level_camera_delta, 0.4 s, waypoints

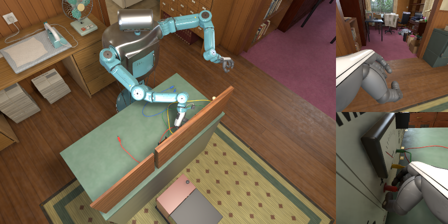R 169 1192 574, 55 73 -41, -77 26 -58, 10, tips 17 29 107, 18 65 107, 6 43 70. L 512 1134 1049, 52 71 -48, -69 1 -73, 14, tips 17 -26 107, 17 -68 108, 6 -43 75. Base. Camera 1294, 4 86 51, 100 -4 0

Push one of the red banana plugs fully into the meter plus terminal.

R500502499500500500505t500497500i499503500m500501506 L500500500500500500501t500500500i500500500m500500499 B500500500
